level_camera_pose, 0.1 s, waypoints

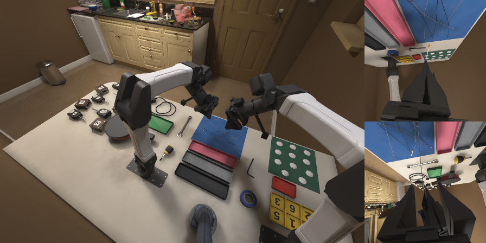R 207 467 397, -60 73 32, -45 2 -89, 46. L 125 481 451, 59 74 -32, 66 -22 72, 0. Camera 641, 0 75 66, 100 0 0
R552617349440573532455502411046 L531620363559574468566478572000

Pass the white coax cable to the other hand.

R552616349 L531620363559574468566479572001
